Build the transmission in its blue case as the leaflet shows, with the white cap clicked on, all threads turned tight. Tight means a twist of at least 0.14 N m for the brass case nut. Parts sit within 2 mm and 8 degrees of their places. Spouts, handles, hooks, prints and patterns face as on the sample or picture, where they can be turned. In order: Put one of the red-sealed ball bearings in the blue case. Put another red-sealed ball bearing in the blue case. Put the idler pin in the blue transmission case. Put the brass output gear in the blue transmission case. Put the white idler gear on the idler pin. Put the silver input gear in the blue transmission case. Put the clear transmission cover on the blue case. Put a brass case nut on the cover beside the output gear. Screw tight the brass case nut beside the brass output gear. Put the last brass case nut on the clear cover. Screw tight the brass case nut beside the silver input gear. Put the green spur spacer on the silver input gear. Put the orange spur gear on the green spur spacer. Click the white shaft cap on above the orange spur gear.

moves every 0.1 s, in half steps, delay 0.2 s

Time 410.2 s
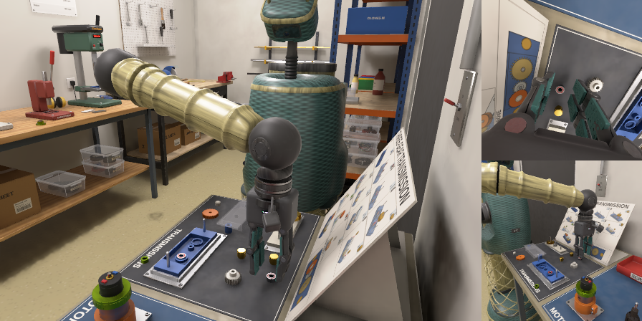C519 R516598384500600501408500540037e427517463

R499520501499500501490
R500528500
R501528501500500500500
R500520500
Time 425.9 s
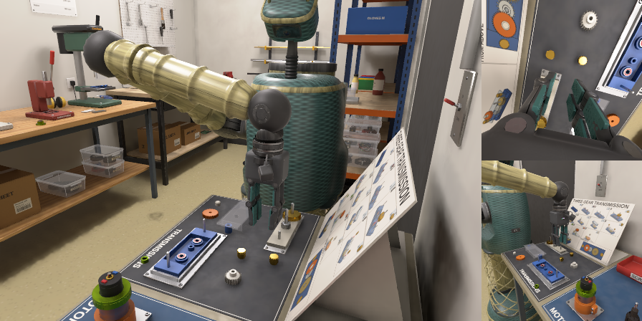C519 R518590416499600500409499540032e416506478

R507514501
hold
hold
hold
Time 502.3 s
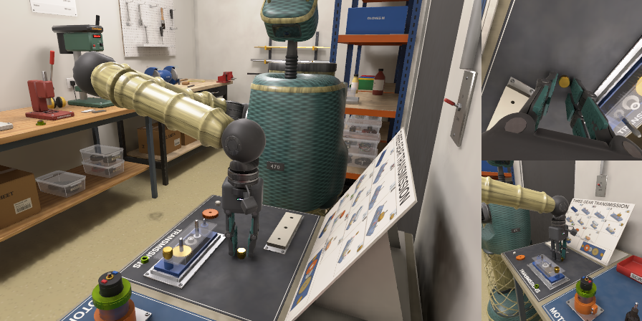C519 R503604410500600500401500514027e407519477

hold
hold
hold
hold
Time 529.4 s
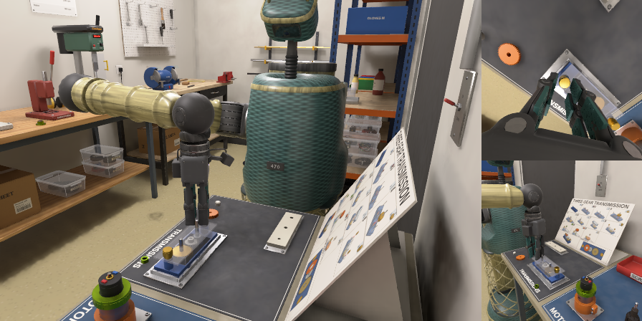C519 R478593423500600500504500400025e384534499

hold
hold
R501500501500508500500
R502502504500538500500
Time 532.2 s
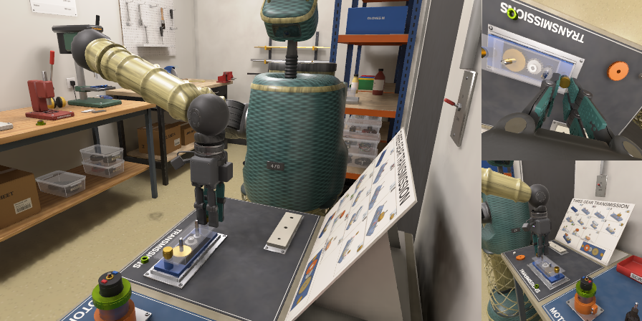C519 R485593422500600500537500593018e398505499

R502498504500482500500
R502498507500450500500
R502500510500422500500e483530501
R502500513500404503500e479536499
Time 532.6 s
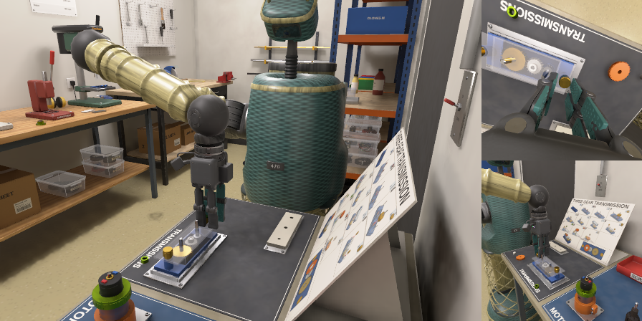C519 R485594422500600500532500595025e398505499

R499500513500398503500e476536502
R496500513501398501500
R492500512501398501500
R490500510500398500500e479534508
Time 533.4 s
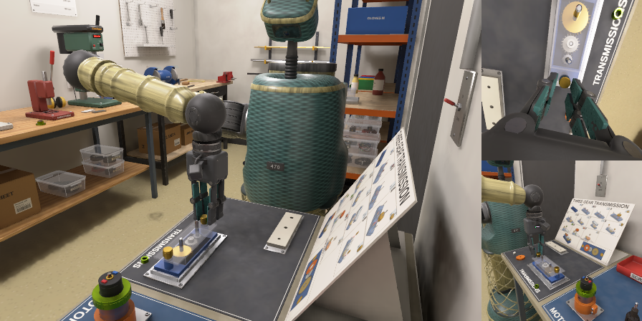C519 R483594427500600500410500543025e389519500

R489500498501400501500
R489500495500402503500
R490500493499404501500e490530499
R490500493500404500500e491532497
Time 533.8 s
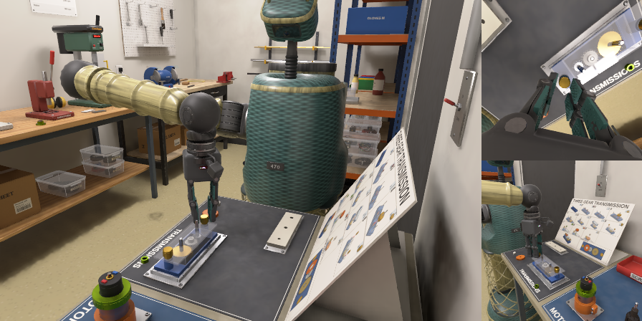C519 R480593427500600500405500468025e386525501

R493500490501402501500e494526495
R495500487501404501500e497522492
R500498489501416501500e498520490
R498500493499434501500
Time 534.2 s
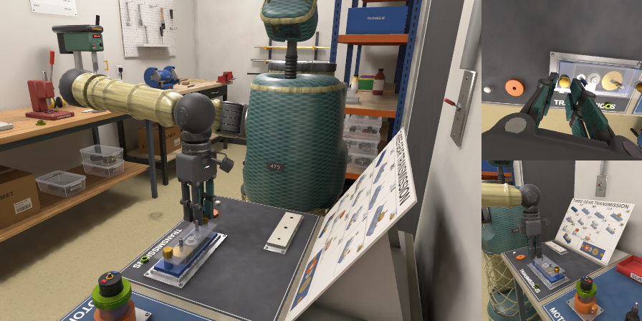C519 R478593425500600500451500413025e384531500

R500500494499456501500
R500500497500478500500
R501500499500492500500
hold
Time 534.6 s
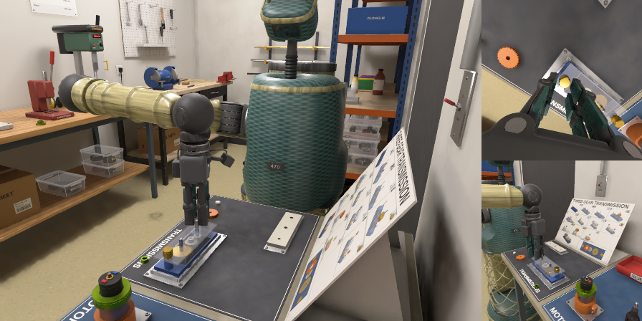C519 R478593423500600500500500400025e384534499

hold
R503500500500500500482
hold
R500500500
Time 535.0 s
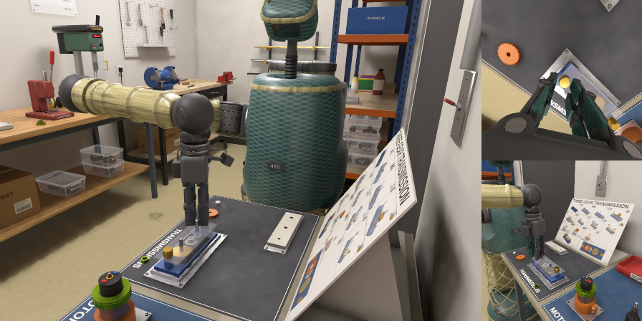C519 R478593423500600500504500400025e384535499

hold
R500500503500516500500
R500502506500546500500
R502504510500574500500
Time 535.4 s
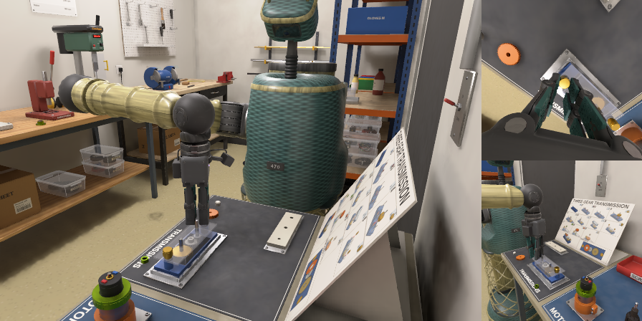C519 R478593423500600500504500400018e384535499

R505504510500588500500e502482507
R506504511501594499500e502488504
R507504510500598497500
R512504508500600500500
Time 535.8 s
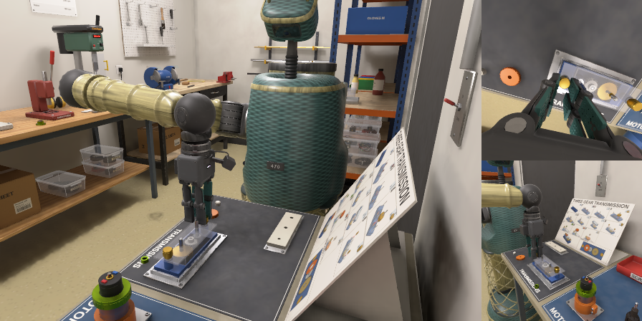C519 R478593425500600500456500410018e385531500

R513504507500598500500
R513504504501596499500e510478498
R514504502501598499500e510480495
R514502500501602499500e514474494
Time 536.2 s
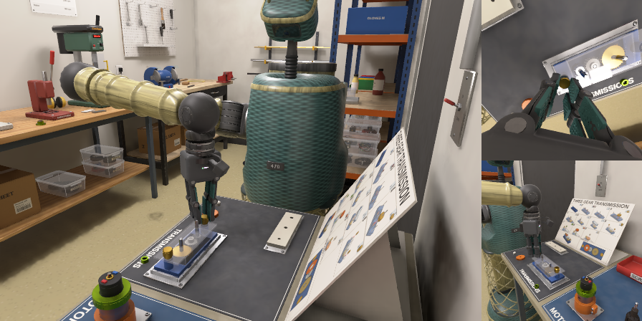C519 R480593426500600500407499463018e386525501

R514502497499602499500e515470495
R514502494499604499500e518468495
R513500493500604497500e520470494
R512500490500602497500e518472495
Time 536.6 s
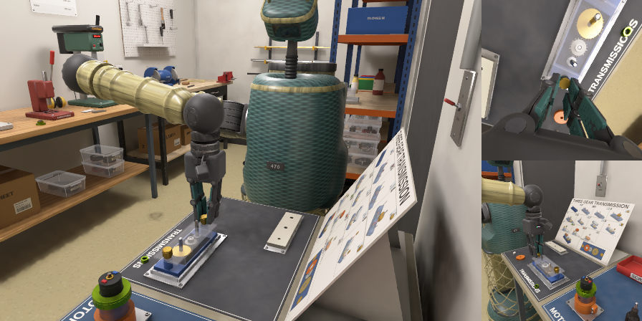C519 R483594426500600500407500537018e389520500

R510500487499602499500e520470494
R507500487499602499500e520468497
R505500486499606499500e521466498
R501500487499592499500
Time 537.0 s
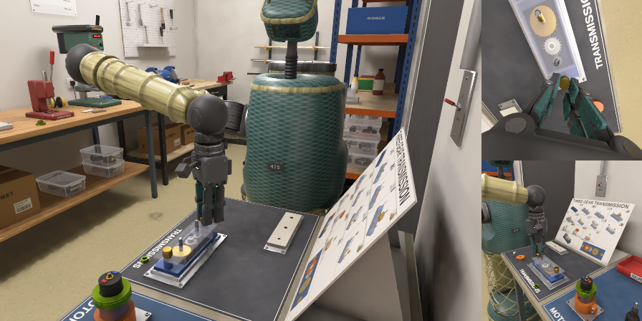C519 R485594425500600500460500592017e393513499

R500498489499572499500
R498498493499546499500
R498498496500524500500
R500498497500510500500
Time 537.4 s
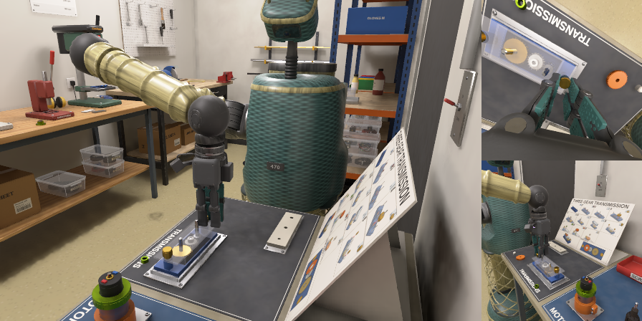C519 R485594422500600500527500596017e397507499

hold
hold
R500498500499500501510
R500498500499500501507
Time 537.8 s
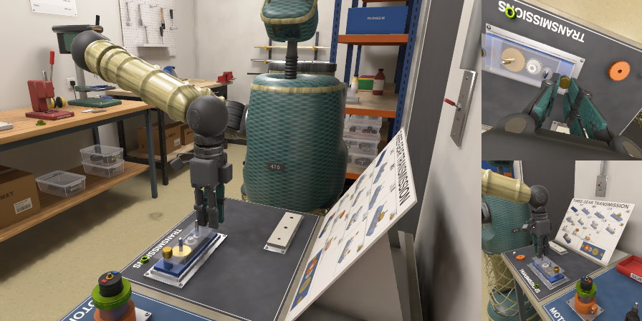C519 R485594421500600501537499593017e398505499

hold
hold
R501494501
R501474501
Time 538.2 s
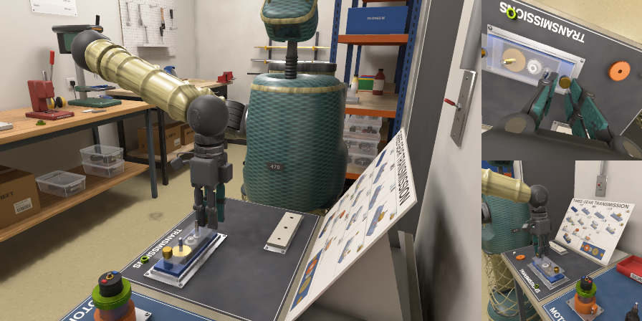C519 R485594421500600500537500593024e398505499

R497462497500492503500
R488464489503476508500e507494496
R481476482505462515500e511498486
R475486477503456517500
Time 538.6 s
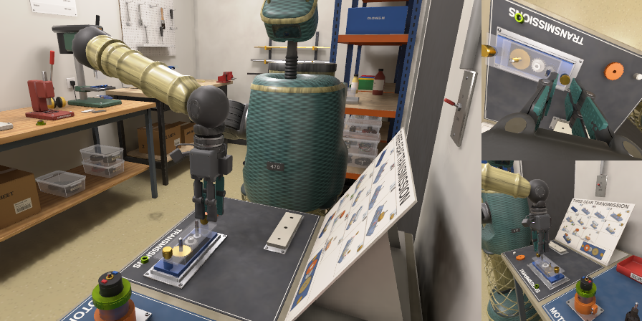C519 R484588421498600500532501595024e398503500

R474488478502456518510
R474488478501456517500
R474492478499454518500
R472494477496454519500
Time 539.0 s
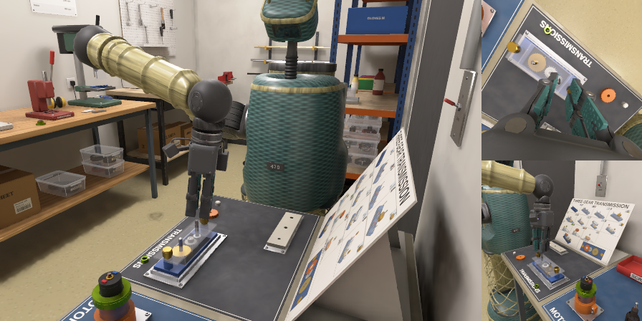C519 R479585416486599500500500600029e401502497

R474494478495456517500
R474496481495456517500e493502504
R475498482493456519500e489506509
R475500482491456516500
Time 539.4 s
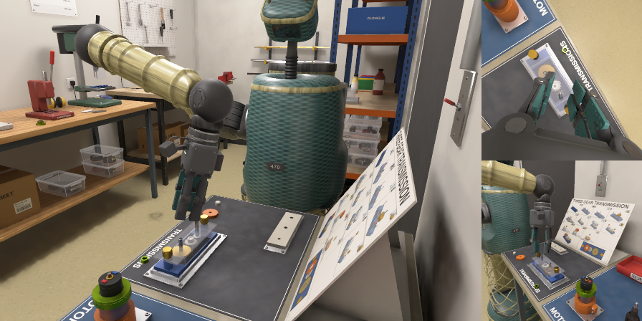C519 R473583411475596491466500594034e402501497

R477500484489456514500
R475500485489456514500
R477502484488456513500
R477502487488456513500
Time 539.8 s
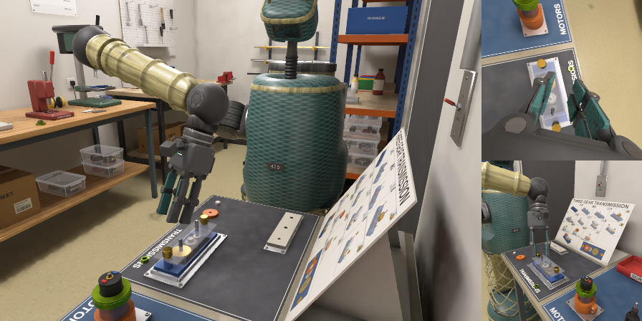C519 R467584407470592474436500577034e398503500

R476504488486454512500
R476506488486454509500
R476508488485456508500
R477510489483456506500e451546552
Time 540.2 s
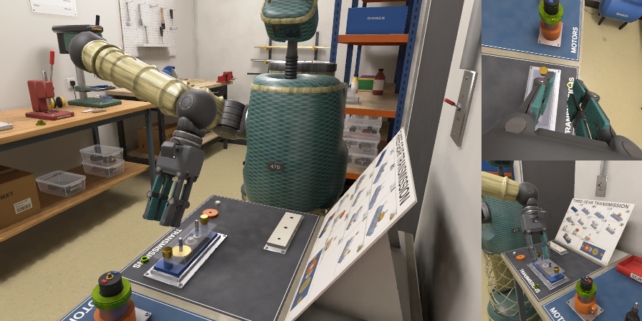C519 R462584404474586456414500550034e392506508

R477512492483456506500e448554555
R474514492483456503500e451554561
R477518492483454501500
R481520493483454501500
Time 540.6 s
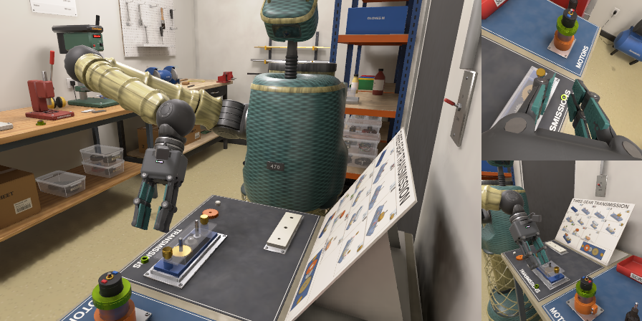C519 R457587402488579439402500519034e382515519

R484524496483456501500
R487526499484462499500
R492522500487470496500
R499518501493480496500
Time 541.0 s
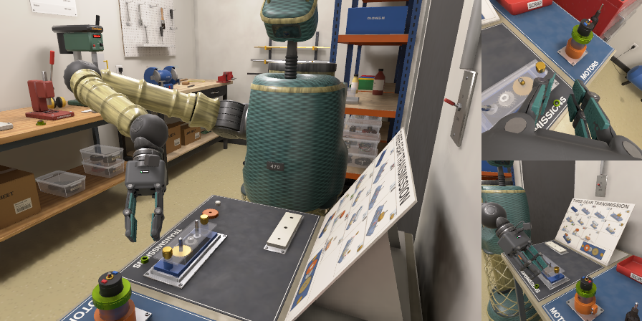C519 R453592401510570430401499485034e373526532

R501514501496488499500
hold
R500502500
hold
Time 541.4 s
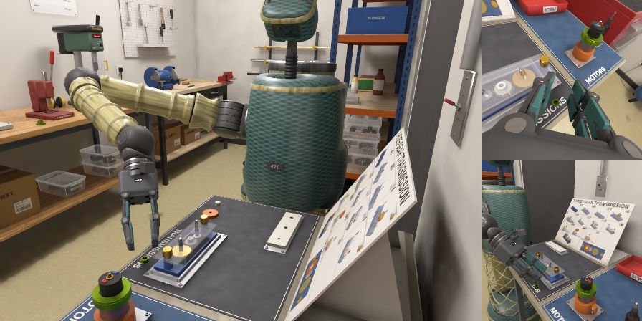C519 R452596401521566428404500472034e370532537

hold
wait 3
R503510500
R503520500500500500489
R501526501
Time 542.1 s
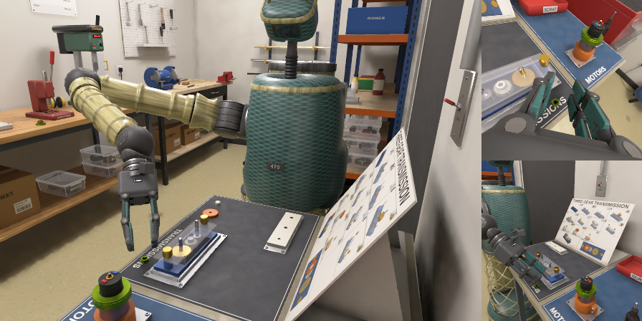C519 R452596401521566428404500472034e370533537

R501526501
R501518501
R503512500
R501506499
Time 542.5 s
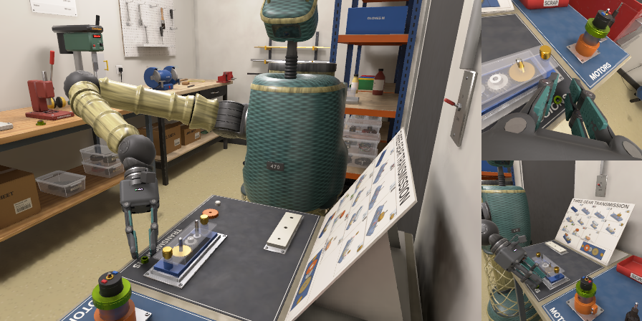C519 R452601401521566428404500472023e369535536

R500504500
hold
hold
R501500499500500500486
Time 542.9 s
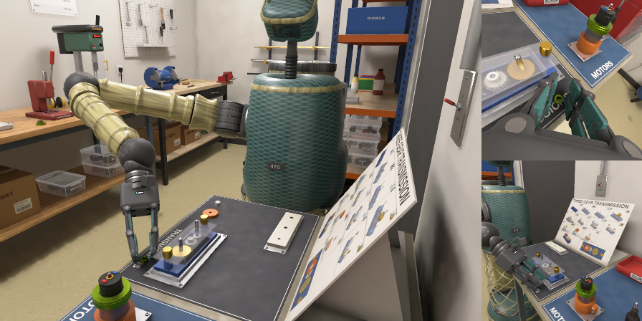C519 R452603401521566428404500472023e369536536

hold
hold
R501498501
hold
hold
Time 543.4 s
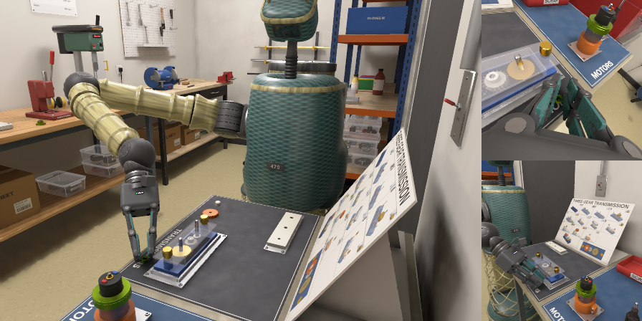C519 R452603401521566428404500472015e369536536

hold
R501484499500504500500
R503468500500510500500
R511452505500520500500
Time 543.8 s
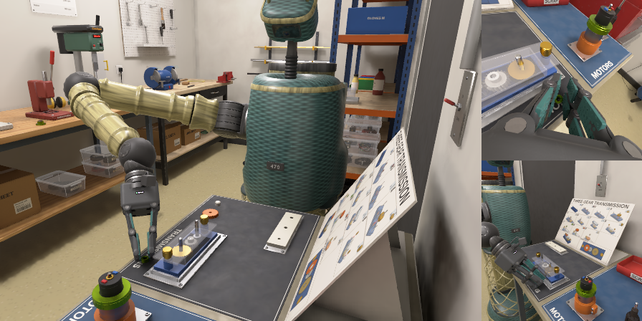C519 R452602401521566428404500472015e369536536

R520442511500530500500
R532442516500534500500e516470471
R544448520500536500500e521464457
R552456524500536500500
